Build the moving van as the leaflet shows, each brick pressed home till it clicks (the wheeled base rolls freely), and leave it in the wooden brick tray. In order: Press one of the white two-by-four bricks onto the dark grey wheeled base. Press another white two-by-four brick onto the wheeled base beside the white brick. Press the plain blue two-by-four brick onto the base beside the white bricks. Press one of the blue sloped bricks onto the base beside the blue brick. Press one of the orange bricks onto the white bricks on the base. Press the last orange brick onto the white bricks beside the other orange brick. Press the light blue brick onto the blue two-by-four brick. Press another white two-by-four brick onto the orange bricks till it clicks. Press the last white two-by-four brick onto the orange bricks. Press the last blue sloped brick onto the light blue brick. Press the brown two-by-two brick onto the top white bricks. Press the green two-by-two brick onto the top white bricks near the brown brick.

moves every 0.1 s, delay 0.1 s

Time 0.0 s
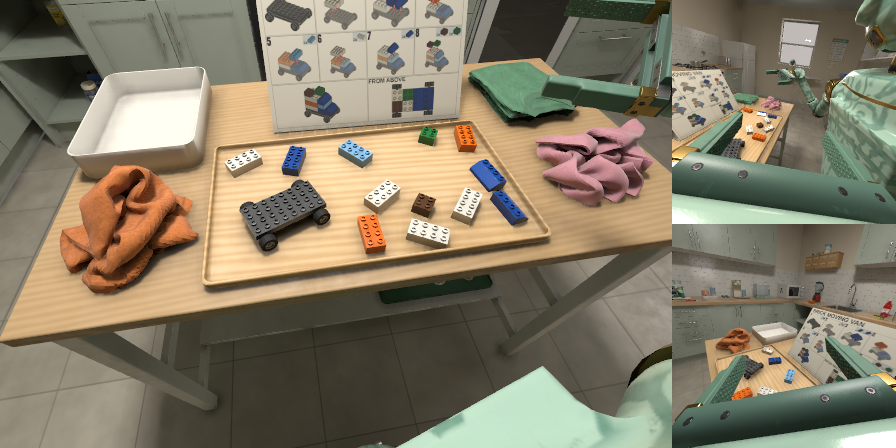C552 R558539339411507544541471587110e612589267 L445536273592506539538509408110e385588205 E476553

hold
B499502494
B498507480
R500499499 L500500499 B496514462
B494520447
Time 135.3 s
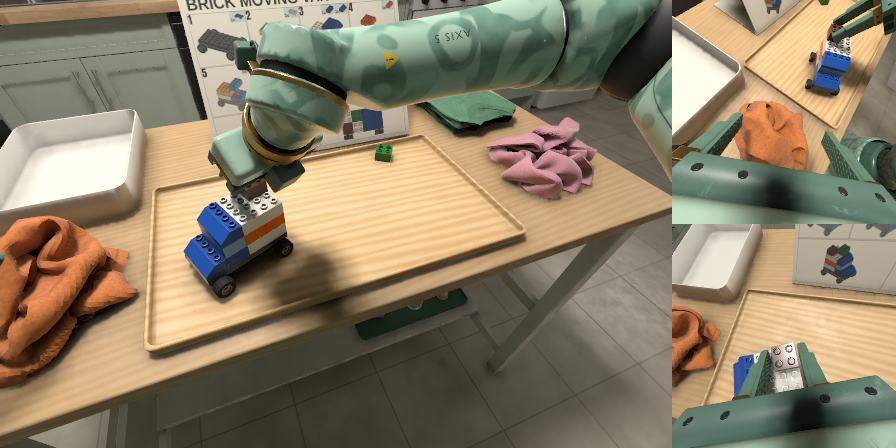C545 R468569337456578545571500570038e564520320 L408561306543579544571500429110e367537214 E479545

R500486499
R505480504500499500500
R515482514500497500500
R527489526499494500517
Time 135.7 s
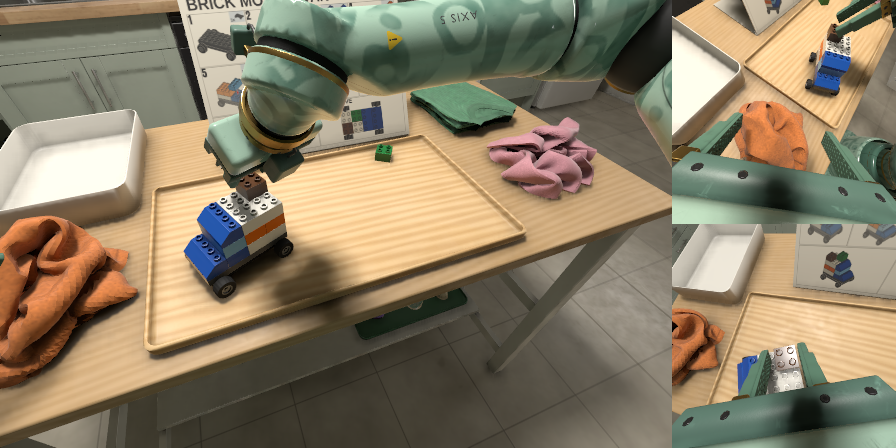C545 R469563338456578545571500571038e568518319 L408561306543579544571500429110e367537214 E479545

R535497535499490500500
R539503538499487499500e541514493
R541507540500486499500e536514492
R541509540500487499500
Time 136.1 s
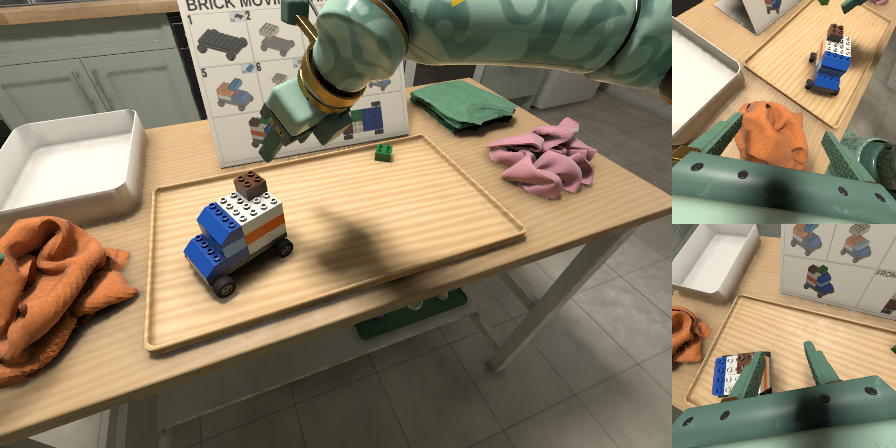C545 R483562352450579537559500580055e583523317 L408561306543579544571500429110e367537214 E479545

R540512539500487499500
R540513539500486499500
R539515539500486499500
R539516539500486499500
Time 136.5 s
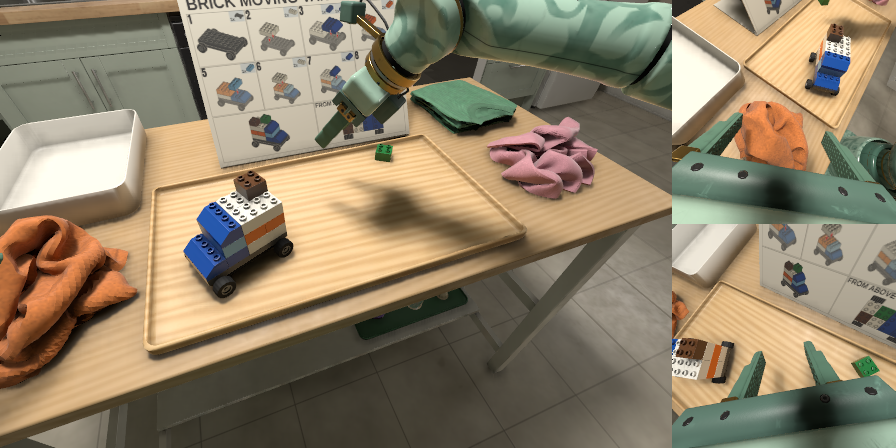C545 R500567369445579526543500590055e591530315 L408561306543579544571500429110e367537214 E479545

R539518538500486499500
R537518536500487499500
R533518532501488499500
R526516527501490499500
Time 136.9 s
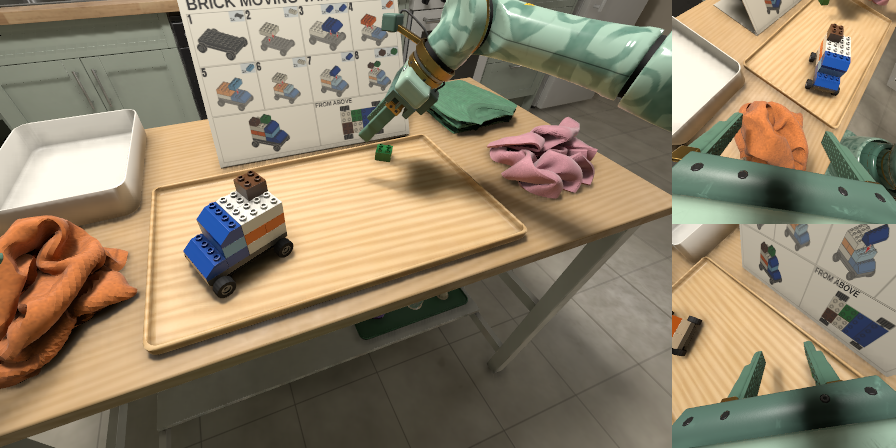C545 R516575385442580514525501597055e587535317 L408561306543579544571500429110e367537213 E479545

R520513520501494499500
R512508512501497499500
R506503505
hold
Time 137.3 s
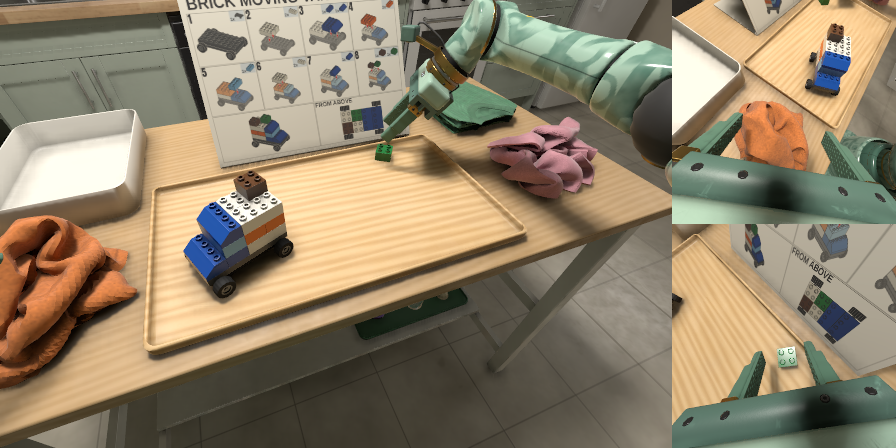C545 R523580392442581510517500599055e582537319 L408561306543579544571500429110e367537213 E479545

hold
hold
hold
R497510498500504500486
R495520496499506500500
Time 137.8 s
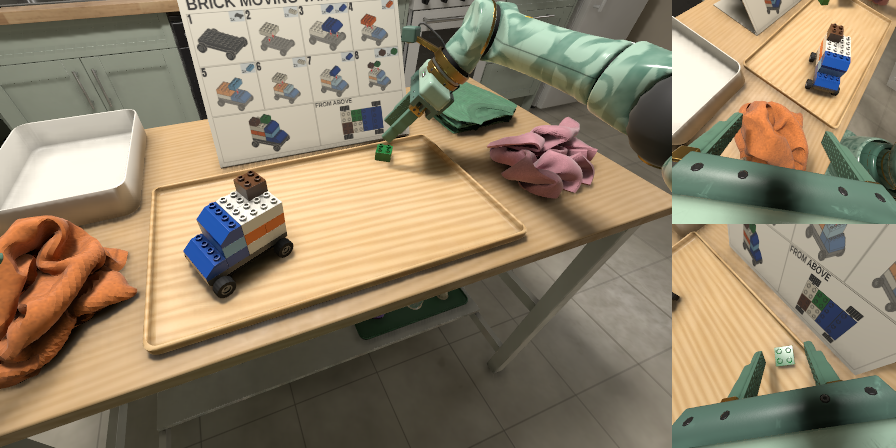C545 R523580392442581511518499598055e583537319 L408561306543579544571500429110e367537214 E479545

R496523496499505500500
R499518499
R500514499
R500509500
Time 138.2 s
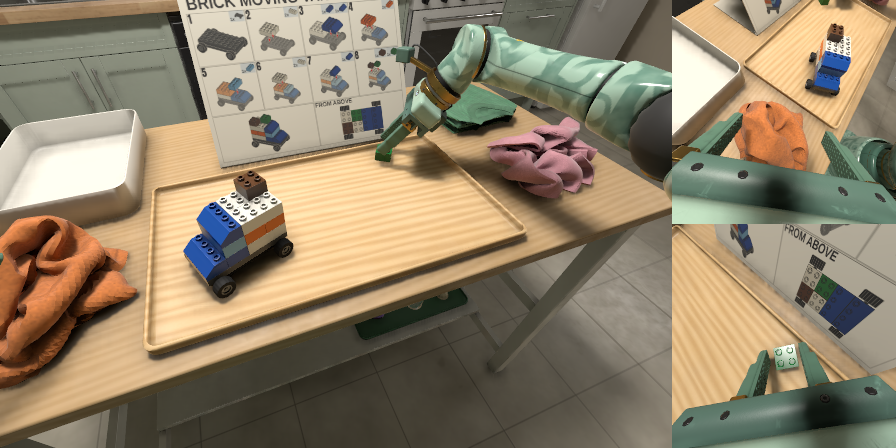C545 R521589391443581513523500597041e584541318 L408561306543579544571500429110e367537214 E479545

hold
hold
R500499499
R500499499500500500475
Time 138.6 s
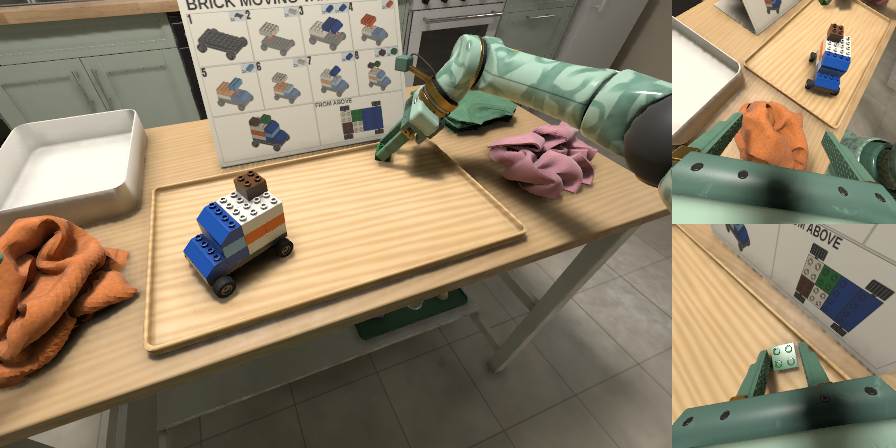C545 R521591391443581513523500597041e584542318 L408561306543579544571500429110e367537214 E479545

hold
hold
hold
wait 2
R500489498
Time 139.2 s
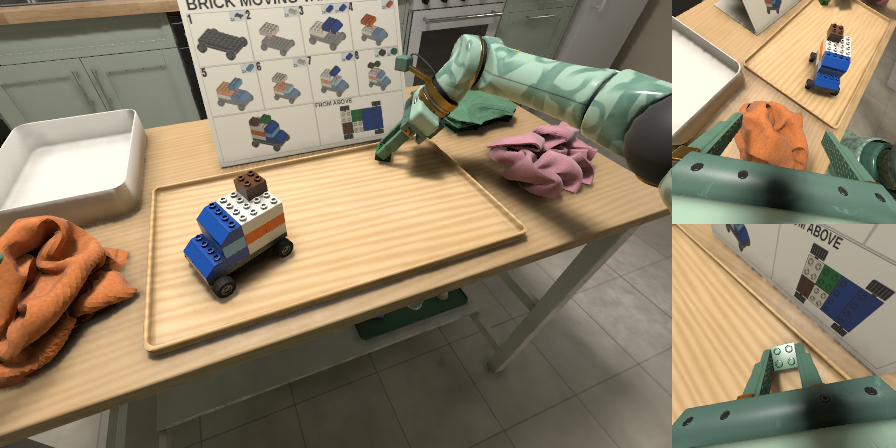C545 R521591391443581513523500597031e584542318 L408561306543579544571500429110e367537214 E479545

R498477496501502500500
R492466489501505500500
R486461481500507500500
R478458472499509500500e515475491
